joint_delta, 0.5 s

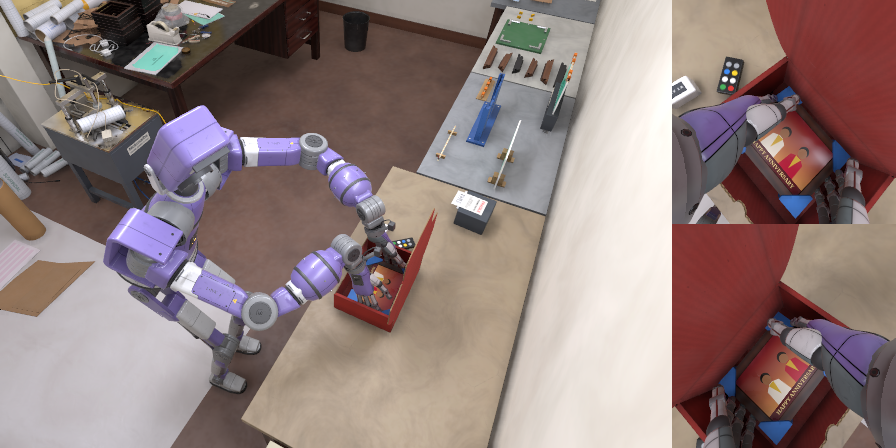R joints 86 7 -61 74 39 -88 149, 625 55 73, 35 64 -69, 15 -76 -63, 42, tips 69 87 86, 34 141 100, 6 148 107, -22 140 102. L joints 103 34 -87 76 79 -63 112, 630 92 73, 2 -72 -69, -47 -61 63, 42, tips 68 -88 87, 33 -141 100, 6 -149 107, -22 -140 102. Torso joints 440. Base. Camera 676 -709 1269, -15 62 -77, 97 25 1

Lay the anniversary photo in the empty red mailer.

R484526514537508507498496t500500500i500499500m501494506r500494506 L492510514489524507465494t500500500i500500500m502511509r501503504
